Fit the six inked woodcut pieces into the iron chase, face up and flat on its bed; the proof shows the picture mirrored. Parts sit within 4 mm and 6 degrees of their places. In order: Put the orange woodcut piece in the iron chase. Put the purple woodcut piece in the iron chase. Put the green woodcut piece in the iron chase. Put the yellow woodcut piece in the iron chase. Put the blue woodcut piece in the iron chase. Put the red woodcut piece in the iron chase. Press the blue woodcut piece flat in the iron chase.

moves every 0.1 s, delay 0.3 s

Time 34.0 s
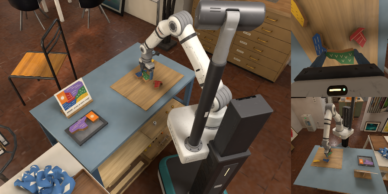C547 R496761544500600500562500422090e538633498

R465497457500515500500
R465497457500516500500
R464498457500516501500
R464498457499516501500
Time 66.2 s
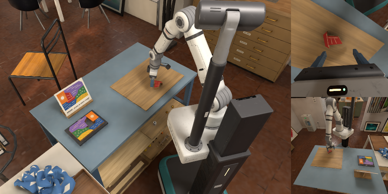C547 R510761532495600501485500401088e544625492

hold
hold
hold
hold
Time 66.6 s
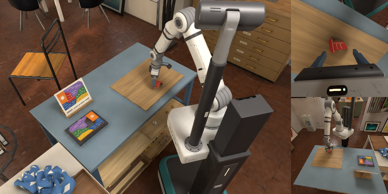C547 R513765535500600500481500402088e544627496

hold
R500505500
R500510500
R500514501
R500514501
R501512500
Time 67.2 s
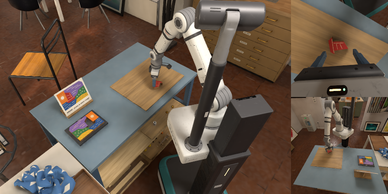C547 R513765535500600500481500402088e543628496

R500510500
R500507500
R500504500
hold
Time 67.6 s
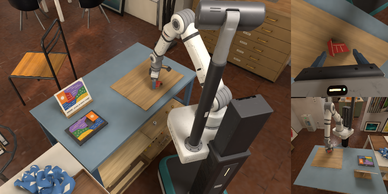C547 R513771535500600500481500402088e541631499

hold
hold
R500500500500500500476
hold
